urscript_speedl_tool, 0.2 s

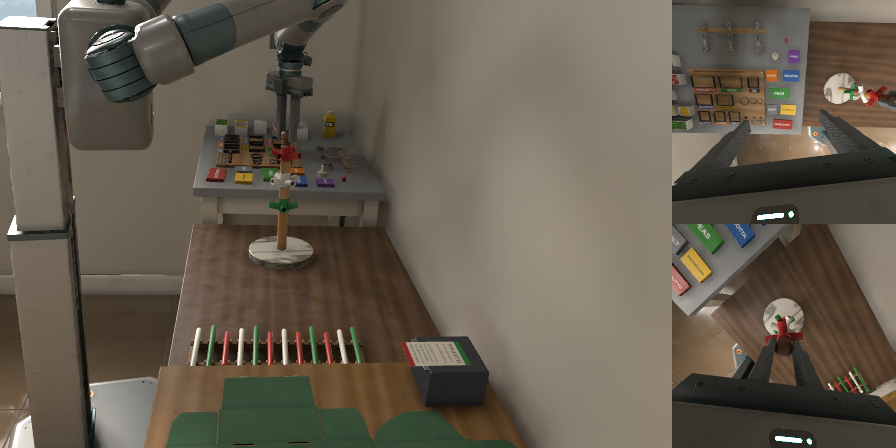R -100 441 1689, 1 100 1, 79 0 -62, 30. L -163 253 2036, 0 100 0, 30 0 -95, 128. Base. Camera 803, 3 38 93, 100 -8 0

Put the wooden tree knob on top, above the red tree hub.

speedl(in_tool([0.000, 0.000, 0.000, -0.01, 0.00, 0.73]), a=5) # right
rq_move(255) # right
speedl(in_tool([0.000, 0.000, 0.000, 0.00, 0.00, 0.00]), a=5) # left
rq_move(0) # left
set_base([0.000, 0.000, 0.00])
